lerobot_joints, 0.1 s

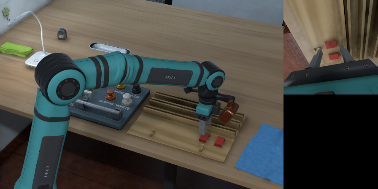R joints 44 12 100 0 68 55, 560 -489 820, 0 0 -100, 99 -16 0, 57. Camera -801 -661 1935, 78 24 -58, 28 -96 -2
{"j1.pos": 44.4, "j2.pos": 12.3, "j3.pos": 99.8, "j4.pos": 0.0, "j5.pos": 67.7, "j6.pos": 54.9, "grip.pos": 52}

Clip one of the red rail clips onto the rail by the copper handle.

{"j1.pos": 44.4, "j2.pos": 12.4, "j3.pos": 100.1, "j4.pos": 0.1, "j5.pos": 67.3, "j6.pos": 55.0, "grip.pos": 52}
